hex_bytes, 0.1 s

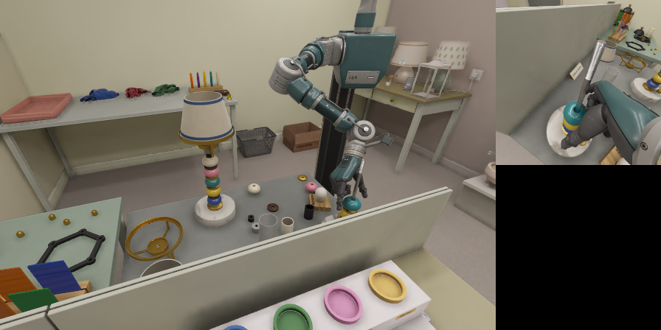R 323 497 595, 22 90 -38, -87 1 -49, 71, tips 15 -12 123, 15 105 123, 6 43 74, -10 41 66, -21 40 59. Base. Camera 659, -1 52 86, 100 1 0

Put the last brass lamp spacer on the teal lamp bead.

7DD7F87CA8087FF7F442F800800800800800800800800800800800800800800800800800800
